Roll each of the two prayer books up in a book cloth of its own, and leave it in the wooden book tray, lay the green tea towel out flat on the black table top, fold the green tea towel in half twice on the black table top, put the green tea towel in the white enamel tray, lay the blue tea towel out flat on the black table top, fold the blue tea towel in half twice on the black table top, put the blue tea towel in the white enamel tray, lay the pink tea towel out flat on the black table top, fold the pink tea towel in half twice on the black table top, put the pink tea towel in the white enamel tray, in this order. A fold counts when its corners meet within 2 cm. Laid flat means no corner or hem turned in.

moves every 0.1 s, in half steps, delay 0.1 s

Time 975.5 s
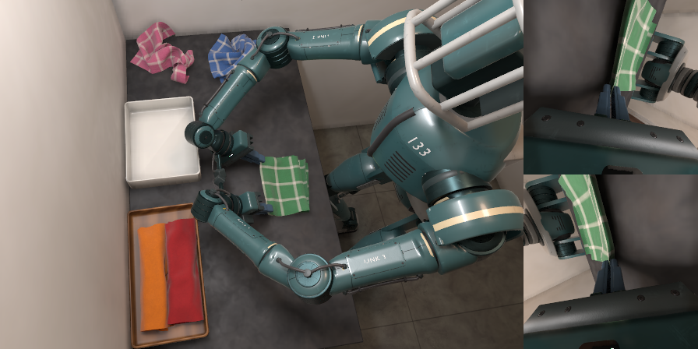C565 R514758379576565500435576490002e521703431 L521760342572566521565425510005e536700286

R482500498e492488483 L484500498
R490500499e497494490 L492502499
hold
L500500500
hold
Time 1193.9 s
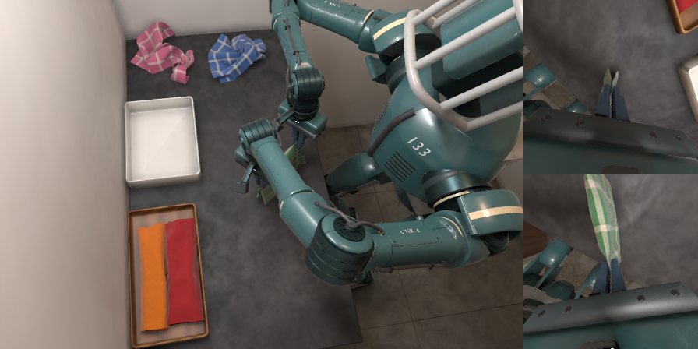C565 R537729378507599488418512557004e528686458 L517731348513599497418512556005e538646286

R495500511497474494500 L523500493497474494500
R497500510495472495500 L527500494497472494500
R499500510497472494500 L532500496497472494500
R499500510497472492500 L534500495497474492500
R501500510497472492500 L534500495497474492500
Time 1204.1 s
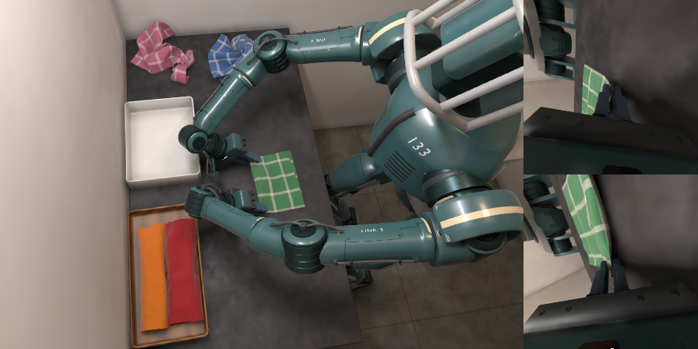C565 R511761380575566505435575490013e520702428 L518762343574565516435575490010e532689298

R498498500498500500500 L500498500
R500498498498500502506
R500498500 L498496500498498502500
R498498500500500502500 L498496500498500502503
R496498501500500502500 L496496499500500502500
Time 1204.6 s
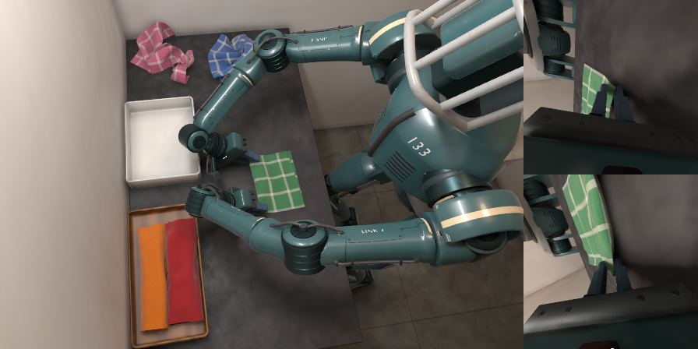C565 R511760380574567505434574490015e520702428 L518762343572567516434574490017e532688297

R494496499501500504500 L496498499500500502500
R492496499499500504500 L492498499499500504500
R488496498499500504500 L488498500499500504500
R484498498499500504500 L484496498499500504500
R483496496499500506500 L483496496499500506500
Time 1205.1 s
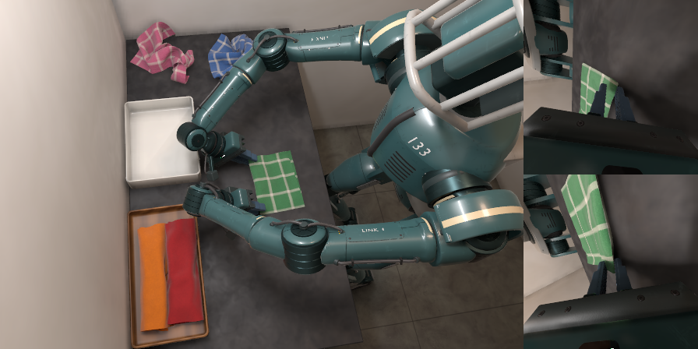C565 R508760379572569504431572489015e519701428 L515761343570569516431572489017e532687298

R483496496499500506500 L483496496499500506500
R481496496499500506500 L482496498501500506500
R482496498499500506500 L482496498499500508500
R484496498499500508500 L484494498499500508500
R488494498499500508500 L488494498499500508500
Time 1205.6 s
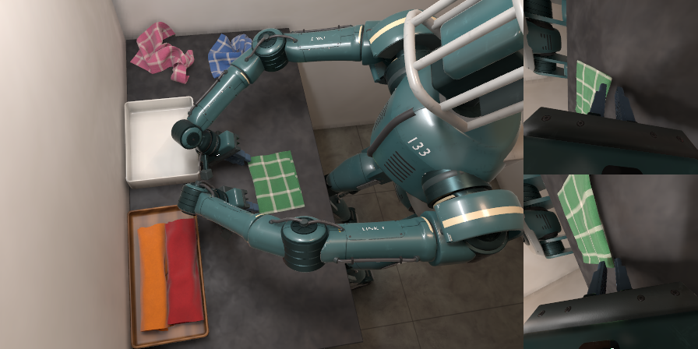C565 R503758378567575503426567489015e519699427 L510759342565575515426567489017e532685298

R490494499499500510503 L490494497499500510500
R492490501500500512500 L492490497498500512500
R492486501498500514500 L492486499498500514503
R494482501496500519500 L494480499496500519500
R494478503497500521503 L495476497497500523500
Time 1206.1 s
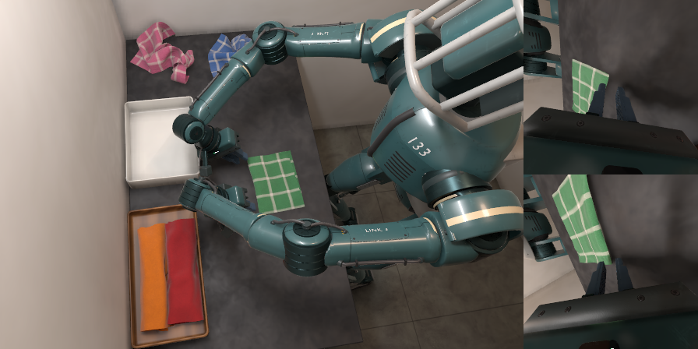C565 R501755379555583502418555488021e519696432 L508756341554583513417555487020e531677294

R496476503497500523500 L497476494497500523500
R496478503497500521500e505474534 L497478496499500520504
R496480503496500517500 L498480498498500518500e507466475
R498486502498500512504 L498484498498500514500
R502492502499500510500 L499488496499500508500
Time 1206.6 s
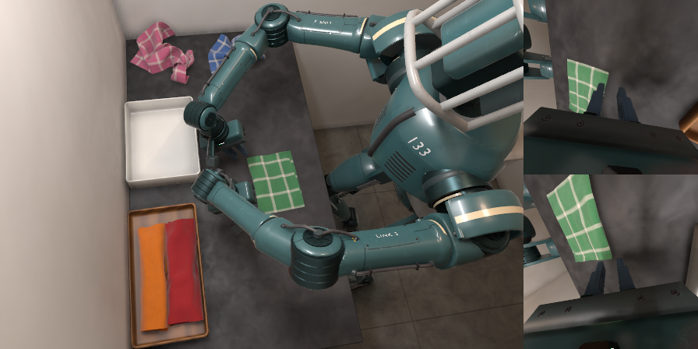C565 R500749379541591500410540486025e520690440 L507751340539591511409540486024e533666287

R508498501499500506500 L501492492503500504500
R514500498499500506500 L502492488505502503500
R516502498501500506506 L502490488505502505500
R516500500501500508500 L502486486503502506500
R518500500499500508503 L504486483505502505503
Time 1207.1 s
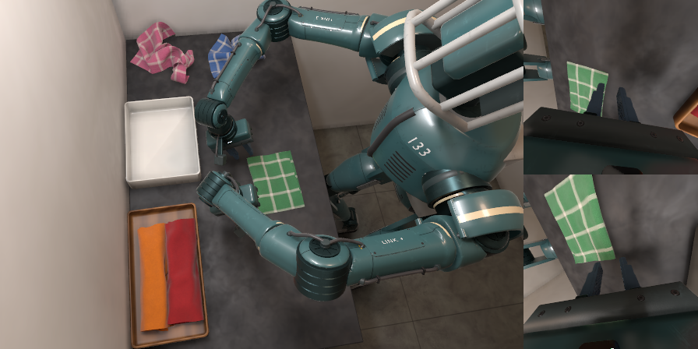C565 R504749379535594500407535486031e521690444 L508748337535593514408537488024e535662282

R522502499499500510500 L504486481505502507500
R524502499499500510504 L505484481505502507500
R524502499499498510500 L505482481505502507500
R522500499500498512504 L505482481507504507500
R524500499502500512500 L505484479507504507500
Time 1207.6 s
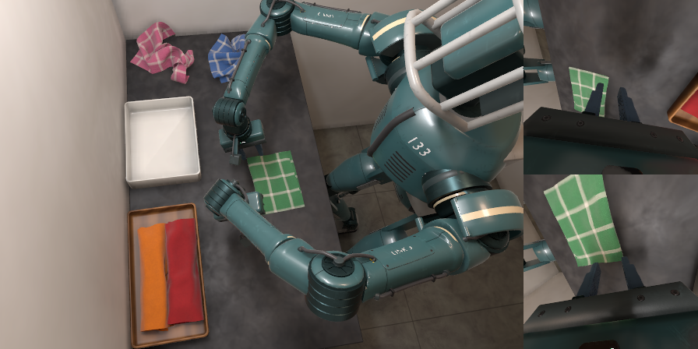C565 R510750379524597500404524486042e523689448 L509743332528594519405530493027e539657273

R526500498502500512504 L505482479505502509500
R526502498500500512500 L505482479505502509500
R524502499500500512504 L503482479505504509500
R524502499499498510500 L505482479505504507500
R524500499499498510503 L505482479505502507503
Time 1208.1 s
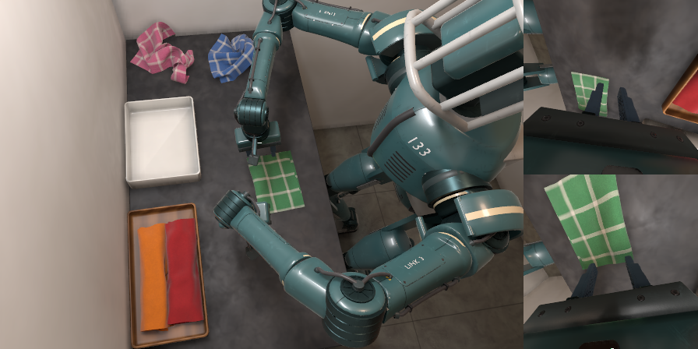C565 R517750379514599500402514485050e525689451 L511739326522595522403523497027e544653264

R522500499499500510500 L505484481505502507500
R522500499499500510503e501490504 L504486481505502507500
R520500499499500510500e500492502 L504486483505502507500
R518500498499500508500 L504488485505502505500
R516502498501500506500 L502488486503502506500
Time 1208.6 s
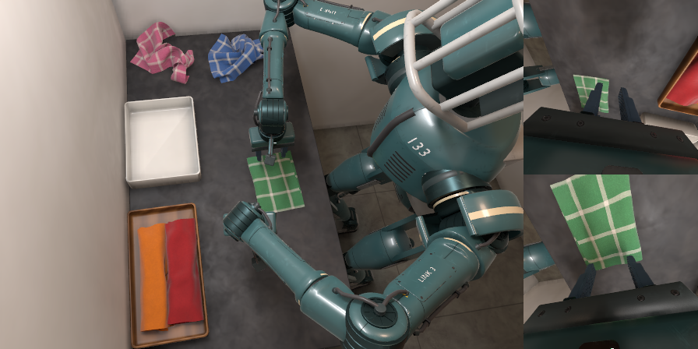C565 R523750378504600499401504485056e525688453 L512735321515595527401516499030e550651257

R514502500501500506503 L502490488503502504500
R512500500501500506500 L503492490503502504500
R508500499501500504500 L503494494
R504500499
hold
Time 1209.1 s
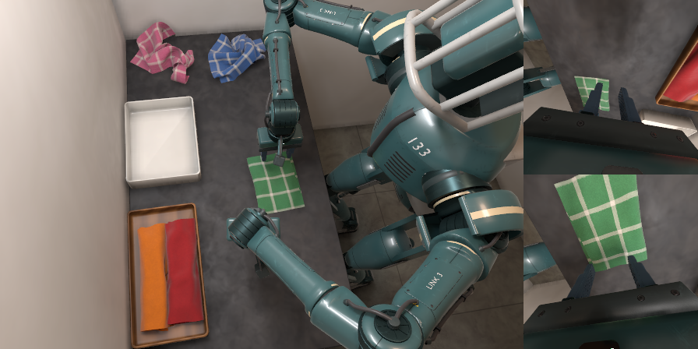C565 R525750378500600500401500485059e525689452 L512733319513595528401513501030e553650254

hold
hold
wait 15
R500504498
R499508496500498500500
R497510496500496500500
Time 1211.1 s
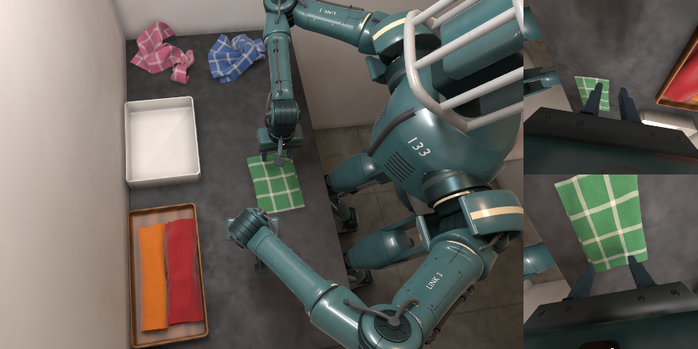C565 R525751378500600500401500484059e525689452 L512733319513595528401514501030e552650254

R497512496
R497514494500498500500
R497516494500496500500
R497516494500496500500
R499518494500496500500
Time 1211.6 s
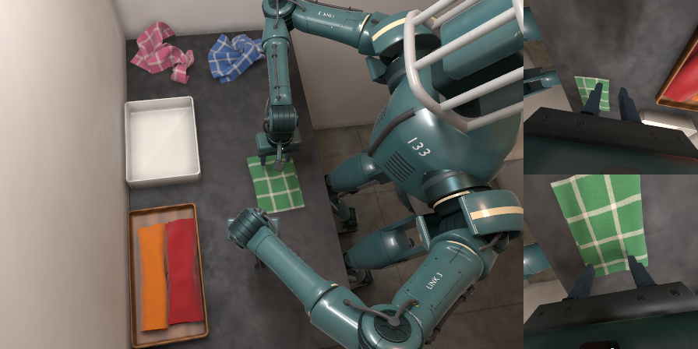C565 R524755376500600500402500481059e525691450 L512733319513595528401513501030e553650254

R497518492500496500500
R497516492500496500500
R497516494500496500500
R497516494
R497514494498498502500
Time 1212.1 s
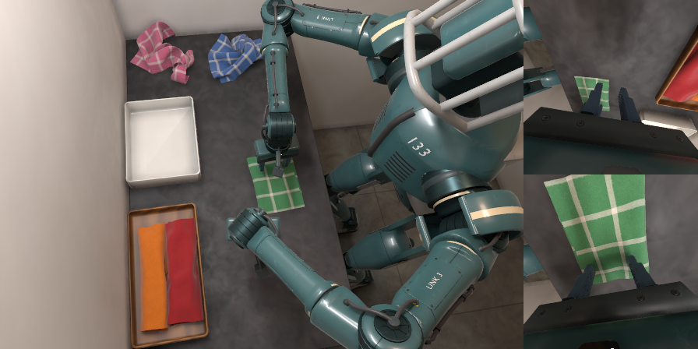C565 R523760374500600500402500478059e524693448 L512733319513595528401513501030e553650254

R499512496500496502500
R500510498
R500506498
R500502498
hold
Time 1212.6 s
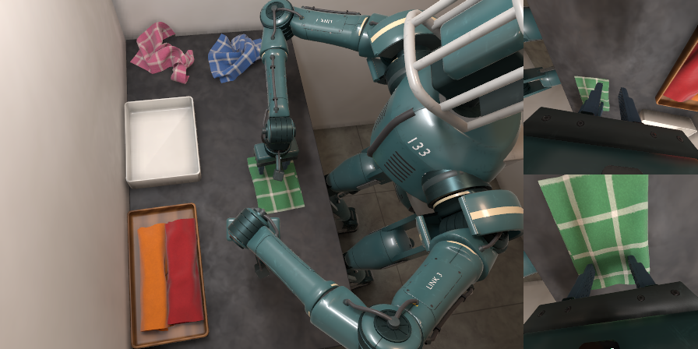C565 R523762374500600500403500477059e524695447 L512733319513595528401513501030e552650254

hold
R498500500
R498502500
R500504500
R502504500
R500504500
R500504500
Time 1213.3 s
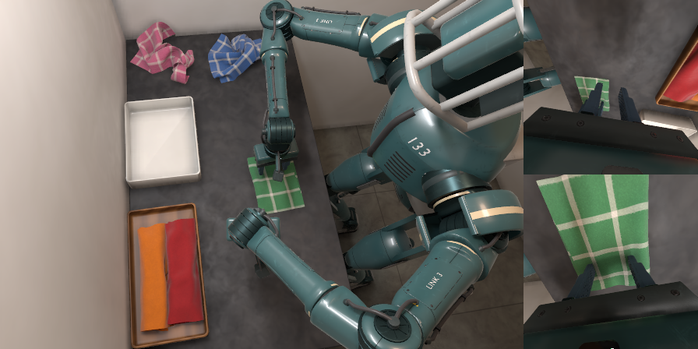C565 R523763374500600500403500477059e524695447 L512733319513595528401514501030e552650254

R500504500
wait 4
R500502500
R500504500
hold
hold
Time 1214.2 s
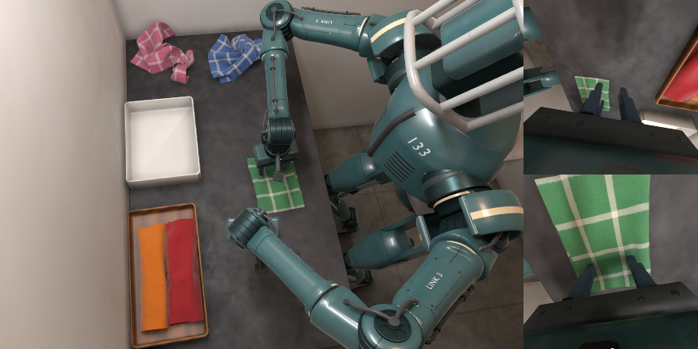C565 R523763374499600500403499477059e524695447 L512733319513595528401513501030e552650254

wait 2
R499502504
R499502510498502498500
R498504518
R497504525500504500500
R496502531502506500500
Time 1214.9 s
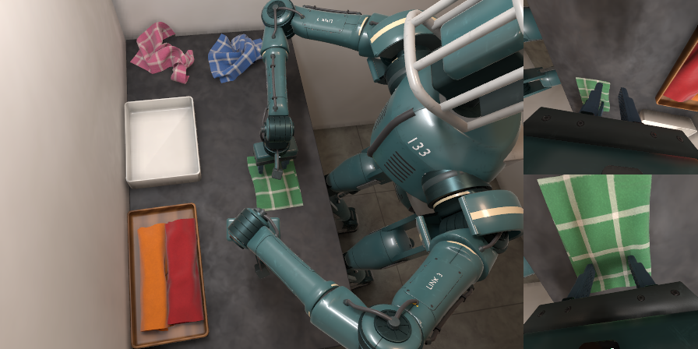C565 R523763376500600499403500478059e526695451 L512733319513595528401513501030e552650254

R497504535502508500500
R497504537500508500500
R497504537500508500500
R497504537500508500500
R497504539502508500500
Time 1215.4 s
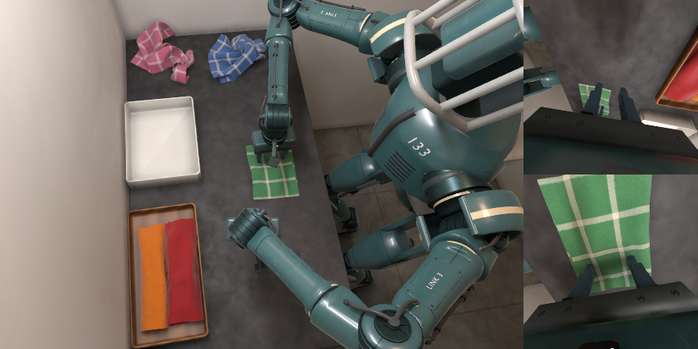C565 R522763386500600499401500485059e530693459 L512733319513595528401513501030e553650254

R497504539502508500500
R497504539500510500500
R497504537500510500500
R497504537502510500500
R499504536502512500500
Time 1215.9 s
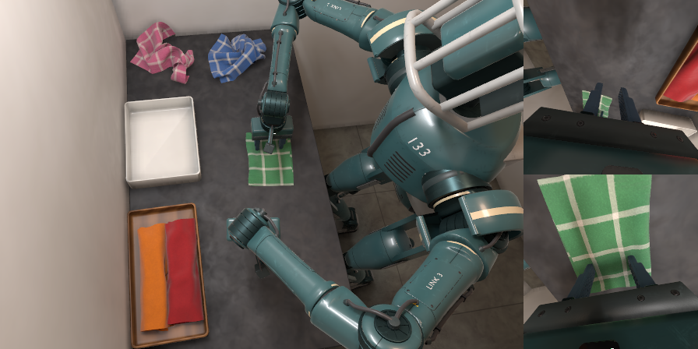C565 R520763396500600500400500494059e536692467 L512733319513595528401513501030e553650254

R499504536500514500500
R501504536500514500500
R501504536500514500500
R501504536502516500500
R501504538502518500500
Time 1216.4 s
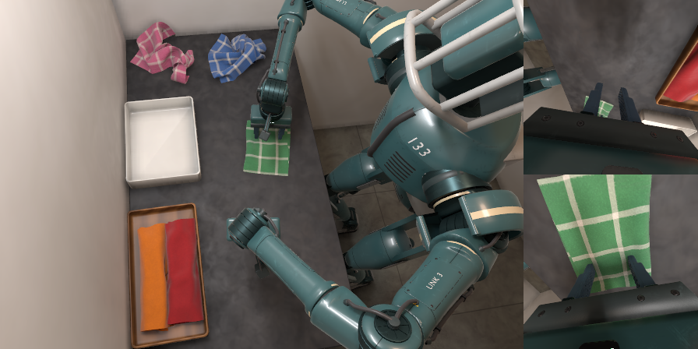C565 R520763405499600500400499507059e543690474 L512733319513595528401513501030e553650254

R501504538500518500500
R503504538500518500500
R503504536500518498500
R503504536502518498500
R503504536502518500500
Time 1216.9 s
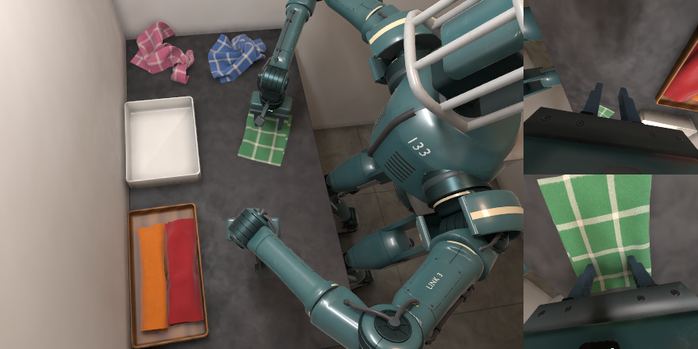C565 R521763413500600499402500521059e551687479 L512733319513595528401513501030e553650254

R505504534500518500500
R504504532500520500500
R504504532502520500500
R507504533502520500500
R509504533500520500500
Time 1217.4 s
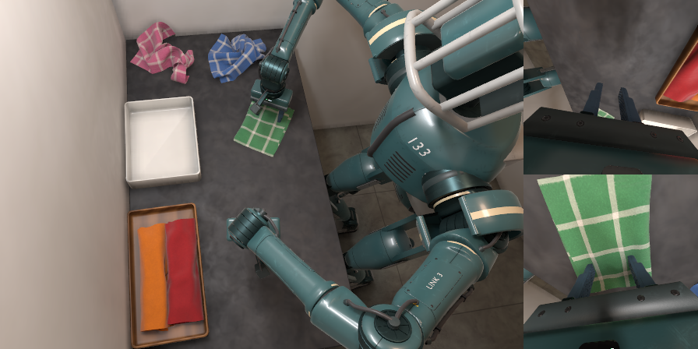C565 R522763422500600500408500540059e558685484 L512733319513595528401513501030e553650254

R509504533500522500500
R509504533502522500500
R511504533502522500500
R510504531500524500500
R510504531500524500500
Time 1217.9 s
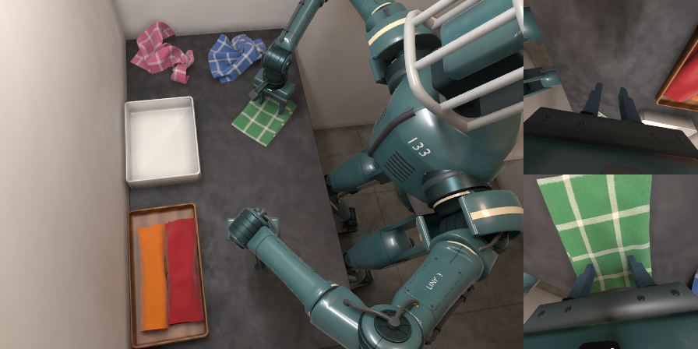C565 R524763430499600500418500558059e565682487 L512733319513595528401513501030e552650254

R512504529502522498500
R514504528502522498500
R514504526500524500500
R513504524500522500500
R513504524502520500500
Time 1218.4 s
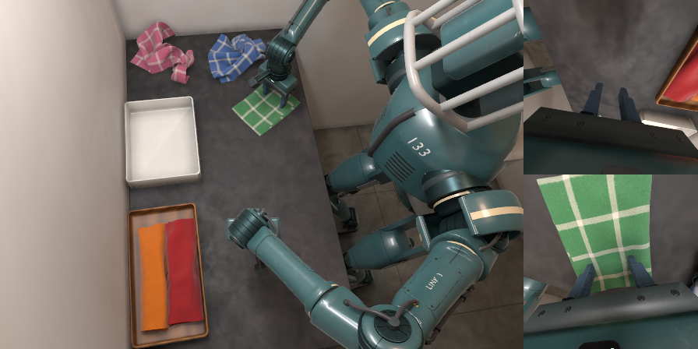C565 R527763437499600499432500573059e572680489 L513733319513595528401513501030e552650254

R515504522502520500500
R517504520500522498500
R519504518500522498500
R521504517502522500500
R521504517502522500500
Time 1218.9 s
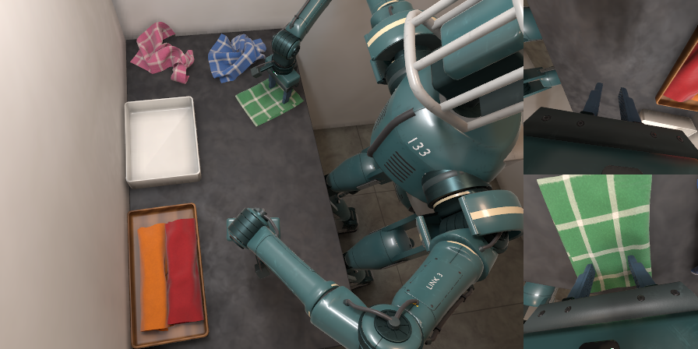C565 R531763442499600500447500585059e578677491 L512733319513595528401514501030e552650254

R523504517500522498500
R523504517500522498500
R525504517500522500500
R525504517502522500500
R522504515502520498500
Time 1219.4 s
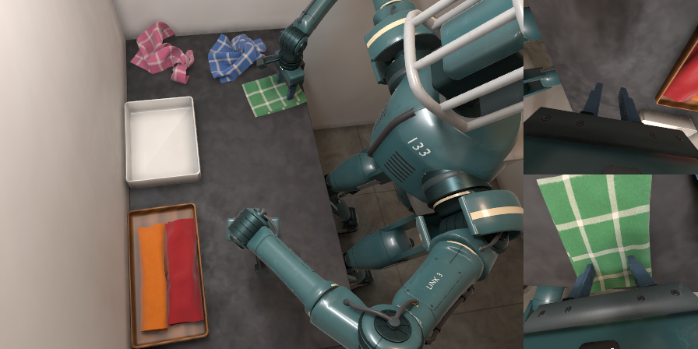C565 R536763446499600500465500594059e585674492 L512733319513595528401513501030e552650254

R520504513500518498500
R522504513500518500500
R520504511502516500500
R517504510502514498500
R516504510500512498500
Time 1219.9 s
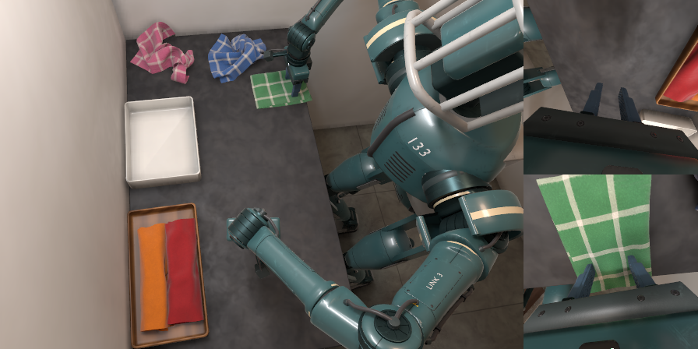C565 R540763449499600500478500598059e589671492 L512733319513595528401513501030e553650254

R513504508500510500500
R509504505500508500500
hold
R502504502
hold
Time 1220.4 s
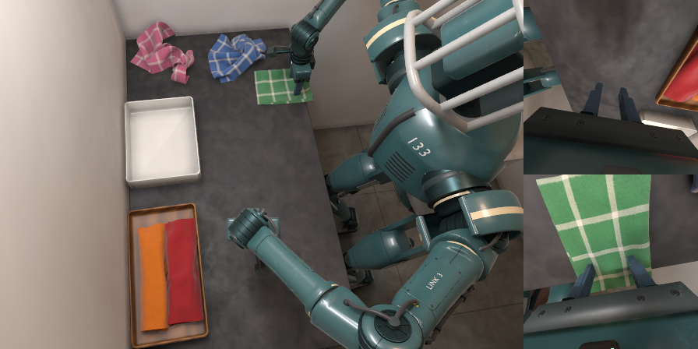C565 R542764450499600500485500599059e591670492 L512733319513595528401513501030e552650254

hold
R502504502
Re492492499
Re484482498
hold
Re486486498
hold
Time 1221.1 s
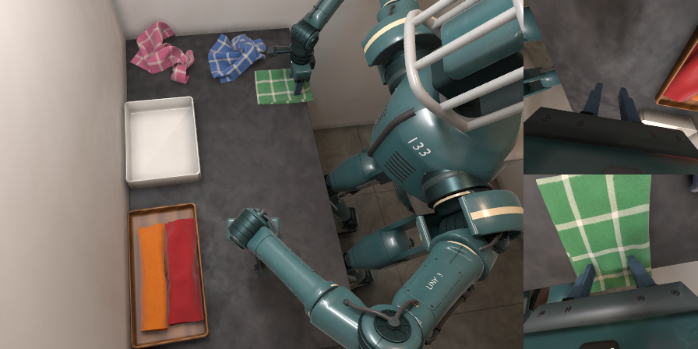C565 R542763450499600500485500599059e589667492 L512733319513595528401513501030e552650254

Re486486498
R502504502e483484496
Re483484496
Re485488496
Re483484496
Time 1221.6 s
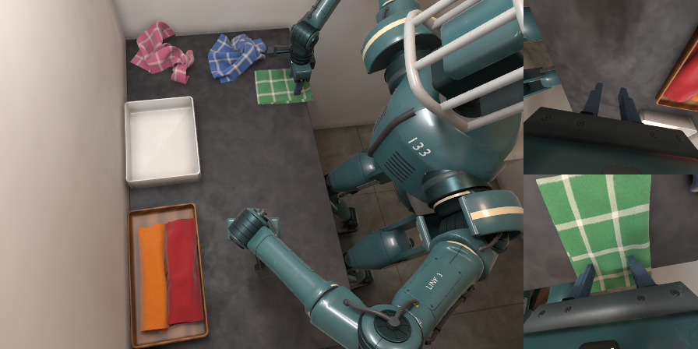C565 R542763450499600500484500599059e585662491 L512733319513595528401513501030e552650254

Re481484495
Re481484495
R502498502
R502490502498496500500
R502480502496492501500
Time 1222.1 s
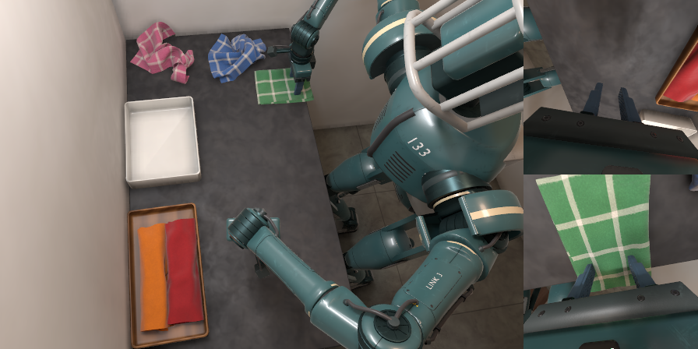C565 R543762450499600499482501598059e583658489 L512733320513595528401514501030e552650254

R502476502494492501500
R500478502494492503500
R500480502494490503500
R503486504495486505500
R505490503495484505500
